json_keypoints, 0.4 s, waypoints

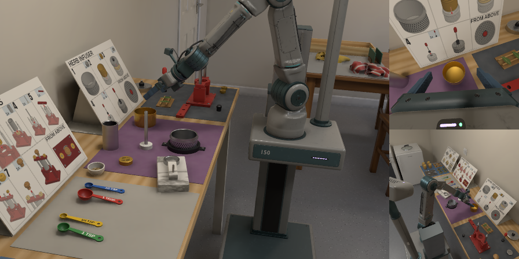R 151 -500 135, -18 -71 -68, -96 28 -3, 110. Base. Camera 1668 -103 651, -91 -14 -39, -17 98 4
{"arm": {"points": [173.0, -414.8, 217.5, 213.8, -517.4, 137.4, 88.9, -481.6, 133.2]}, "base": [0.0, 0.0, 0.000]}

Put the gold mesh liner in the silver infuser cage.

{"arm": {"points": [170.7, -436.5, 198.2, 211.8, -532.9, 110.9, 86.5, -498.3, 110.5]}, "base": [-0.1, 0.0, -0.001]}
